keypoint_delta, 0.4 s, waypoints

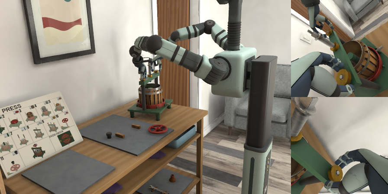R 57 372 1800, 2 100 0, -88 2 48, 41, tips 14 14 104, 20 67 105, 5 69 105, -9 34 51. L -33 372 1585, 0 100 -1, -22 -1 -98, 42, tips 13 -13 104, 20 -67 105, 5 -68 105, -8 -34 51. Base. Camera 643, -1 30 95, 100 5 0

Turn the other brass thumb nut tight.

R500500501487501535509500465t499509500i500489500m500488500r500499505 L498500502529500530473499474t500490500i499512500m501511500r500501505 B500500500
